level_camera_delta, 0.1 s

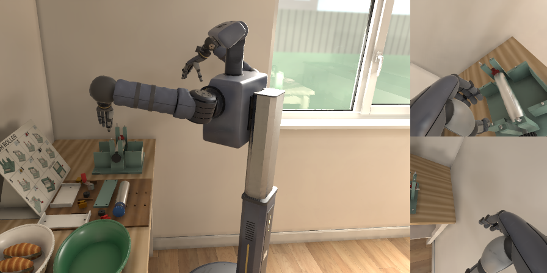R -61 314 1798, 0 100 0, -87 0 50, 96, tips 15 -12 123, 21 106 124, 4 106 125, -13 107 122, -28 104 102. L -441 503 1462, -4 100 2, 24 3 -97, 35, tips 14 -22 125, 21 -72 126, 4 -72 125, -13 -72 122, -27 -75 110. Base. Camera 731, 1 34 94, 100 -4 0

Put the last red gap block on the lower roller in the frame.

R500500499500500500500t500500500 L500511447499494499501t500500500i500501500m500500500l500501500 B500500500
